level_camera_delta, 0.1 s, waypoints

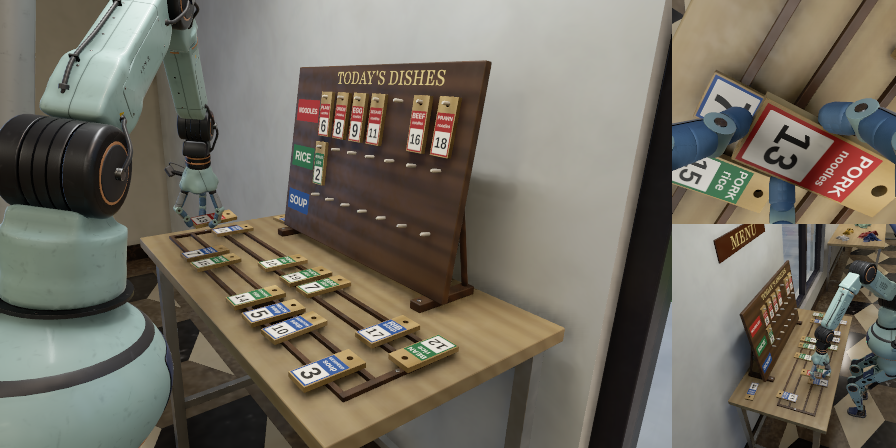R -347 346 1166, -8 98 18, 79 -5 61, 48, tips 0 -30 145, 29 15 146, -29 15 146. Base. Camera 1201, 0 29 96, 100 -1 0

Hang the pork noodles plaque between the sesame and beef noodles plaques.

R569447469522502497485t500511496i482493493m518491493 B500500500
